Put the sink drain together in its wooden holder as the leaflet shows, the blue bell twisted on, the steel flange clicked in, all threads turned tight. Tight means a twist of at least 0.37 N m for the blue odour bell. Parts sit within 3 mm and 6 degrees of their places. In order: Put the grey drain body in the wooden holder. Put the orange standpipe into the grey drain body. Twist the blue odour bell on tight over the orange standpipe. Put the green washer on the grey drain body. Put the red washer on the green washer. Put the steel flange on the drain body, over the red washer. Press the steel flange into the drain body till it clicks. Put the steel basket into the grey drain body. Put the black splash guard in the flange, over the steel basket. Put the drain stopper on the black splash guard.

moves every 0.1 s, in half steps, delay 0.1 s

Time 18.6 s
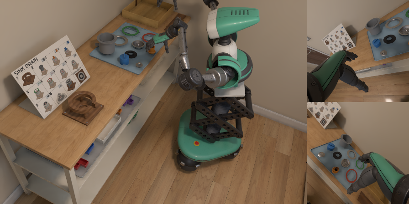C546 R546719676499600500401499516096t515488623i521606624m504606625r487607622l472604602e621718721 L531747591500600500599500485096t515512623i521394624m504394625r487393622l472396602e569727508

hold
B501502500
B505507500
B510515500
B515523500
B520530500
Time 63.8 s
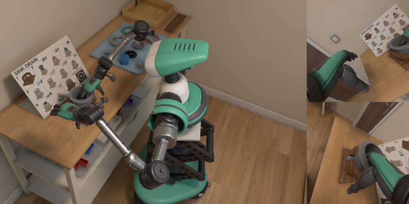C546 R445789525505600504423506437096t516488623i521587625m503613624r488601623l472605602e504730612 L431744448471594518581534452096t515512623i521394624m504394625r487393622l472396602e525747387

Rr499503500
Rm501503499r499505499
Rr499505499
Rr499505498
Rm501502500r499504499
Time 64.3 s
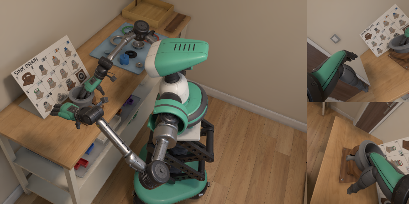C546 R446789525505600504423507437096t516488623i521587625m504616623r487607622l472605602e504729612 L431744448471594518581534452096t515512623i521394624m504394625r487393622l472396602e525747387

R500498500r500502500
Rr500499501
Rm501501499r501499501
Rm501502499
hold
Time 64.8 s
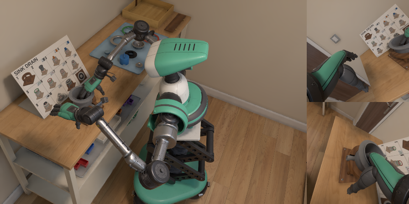C546 R446789525505600504423507437096t516488623i521587625m504618623r488609622l472605602e504729612 L431744448471594518581534452096t515512623i521394624m504394625r487393622l472396602e525747387

hold
Rr499499500
Rm500494502r499500500
Rr498501499
Rr498501499
Rr500499500
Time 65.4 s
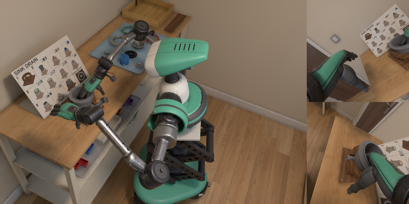C546 R446789525505600504423507437096t515488623i521587625m504614624r487609621l472605602e504729612 L431744448471594518581534452096t515512623i521394624m504394625r487393622l472396602e525747387

Rr501497501
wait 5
R501498502
hold
R503492501
R503488501
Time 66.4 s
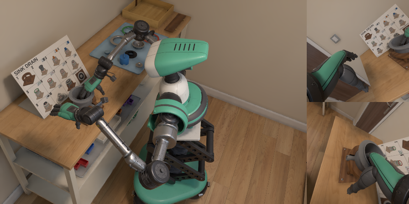C546 R446789525505600504423507437096t516488623i521587625m504612625r487607622l472605602e504729612 L431744448471594518581534452096t515512623i521394624m504394625r487393622l472396602e525747387

R501482502
R500476500
R500464500
R500452500
R500436500
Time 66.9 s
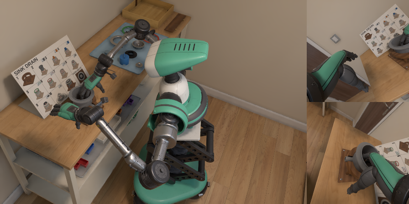C546 R446784525505600504423507437096t516488623i521587625m504612625r487607622l472605602e505727612 L431744448471594518581534452096t515512623i521394624m504394625r487393622l472396602e525747387

R499426498e504482494
R499430498
R500444500
R500468500
hold
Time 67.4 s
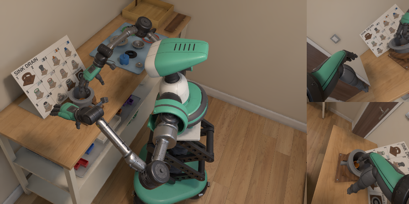C546 R446768525505600505423507437096t516488623i521587625m504612625r487607622l472605602e506722611 L431744448471594518581534452096t515512623i521394624m504394625r487393622l472396602e525747387

R500498500
hold
hold
R502500499499500498500
R503500501496504497500
R507498501492510493500e509492505
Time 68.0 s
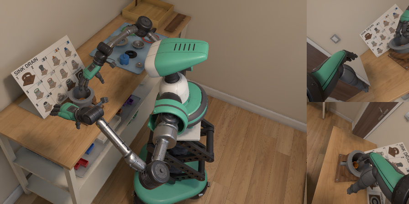C546 R446766525506600504423507437096t516488623i521587625m504612625r487607622l472605602e506722611 L431744448471594518581534452096t515512623i521394624m504394625r487393622l472396602e525747387

R511496504488518488500e516482506
R514492507483526484500e521476508
R517488507478536477500e528474511
R520484508472544474500e535468512
R519480511465554468500e542466513
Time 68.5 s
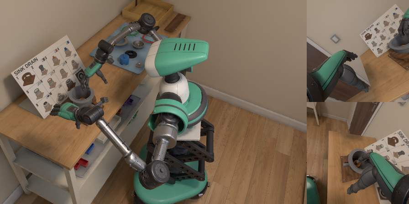C546 R450765525519597488412511454096t516488623i521587625m504612625r487607622l472605602e511717613 L431744448471594518581534452096t515512623i521394624m504394625r487393622l472396602e525747387

R514468515456562463500e552462517
R509460520449572458500e560464518
R503448525443580454500e567464519
R496438533435588451500e574468520
R486426544427594449500e579472522
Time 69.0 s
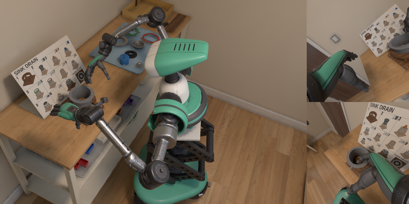C546 R452755528526572435406535502096t515488623i521587625m504612625r487607622l472605602e524708617 L431744448471594518581534452096t515512623i521394624m504394625r487393622l472396602e525747387

R478416557416598445500e584480522
R473408573406600443500e587486520
R468406591396600441500e587496520
R469408608387596439500e587504520
R474420623378592439500e584514522
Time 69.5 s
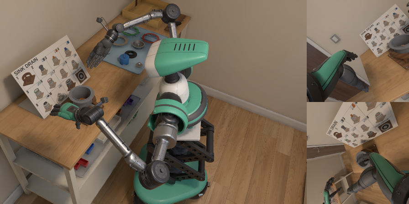C546 R443730545468500405452586517096t515488623i521587625m504612625r487607622l472605602e545704623 L431744448471594518581534452096t515512623i521394624m504394625r487393622l472396602e525747387

R483432637369586438500e581522521
R492450641363578441500
R500472640360570443500
R508494629359560445500
R515514615361552449500
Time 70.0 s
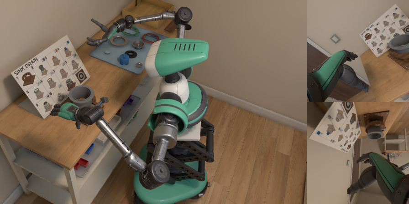C546 R438715582409463482484572432096t515488623i521587625m504612625r487607622l472605602e565710628 L431744448471594518581534452096t515512623i521394624m504394625r487393622l472396602e525747387

R519530595365544454500
R520542575370538455500
R521548554379530460500
R519550535390526464500
R518548518400520468500
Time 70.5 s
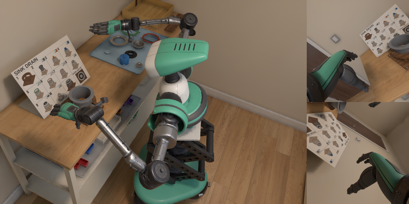C546 R443726604406516531466480408096t515488623i521587625m504612625r487607622l472605602e576721632 L431744448471594518581534452096t515512623i521394624m504394625r487393622l472396602e525747387

R515544508413516471500
R513538500426512475500
R511530495441508479500
R508522494456506483500
R505516496470504488500
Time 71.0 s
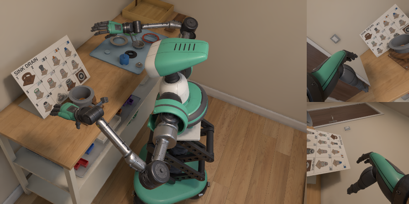C546 R446737605417554516448438442096t515488623i521587625m504612625r487607622l472605602e579730635 L431744448471594518581534452096t515512623i521394624m504394625r487393622l472396602e525747387

R503508496484502494500
hold
hold
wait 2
Re496520506
R500500500e494536512
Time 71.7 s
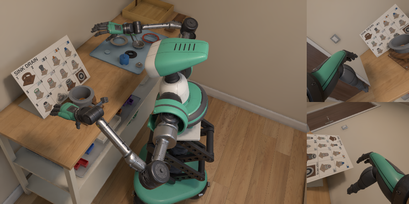C546 R447739604420559512444434449096t515488623i521587625m504612625r487607622l472605602e579730635 L431744448471594518581534452096t515512623i521394624m504394625r487393622l472396602e525747387

Re493542512
Re494538510
R501500497e491538509
Re490534507
Re492530506
